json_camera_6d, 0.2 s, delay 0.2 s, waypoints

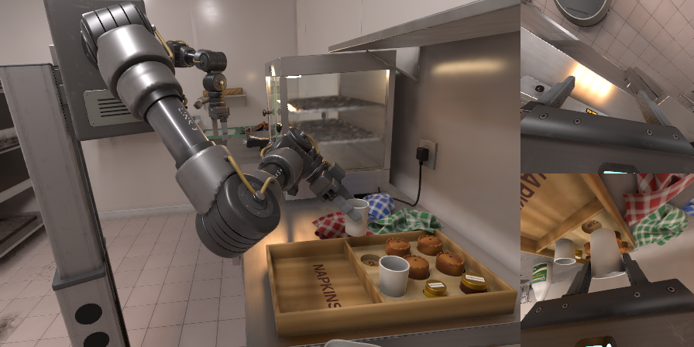R 222 85 741, 72 70 1, 29 -31 91, 54. L -163 -155 1297, 7 95 30, -43 -24 87, 110. Base. Camera 456, -7 -95 -30
{"right": {"position": [0.222, 0.085, 0.741], "rotation": [-0.633, 0.650, 0.421, 0.289, -0.306, 0.907], "gripper": 0.054}, "left": {"position": [-0.163, -0.155, 1.297], "rotation": [-0.902, 0.187, -0.389, -0.426, -0.245, 0.871], "gripper": 0.110}, "base": [0.000, 0.000, 0.000]}

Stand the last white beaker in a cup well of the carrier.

{"right": {"position": [0.251, 0.119, 0.715], "rotation": [-0.629, 0.648, 0.430, 0.302, -0.307, 0.903], "gripper": 0.053}, "left": {"position": [-0.163, -0.155, 1.297], "rotation": [-0.902, 0.187, -0.389, -0.426, -0.245, 0.871], "gripper": 0.110}, "base": [0.000, 0.000, 0.000]}
